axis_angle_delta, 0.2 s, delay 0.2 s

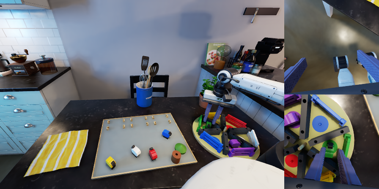R 238 -647 83, 0 0 -100, 94 35 0, 31. L 396 194 200, 0 0 -100, 0 -100 0, 128. Base. Head -42 31. Camera 137 -60 527, 64 -57 -51, -67 -74 0

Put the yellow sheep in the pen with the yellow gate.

right position: 2.7 7.4 2.3; rotation: 0.02 0.03 1.00 10.7; gripper: 3.8
left position: 0.0 0.0 0.0
base: 0.0 0.0 0.0
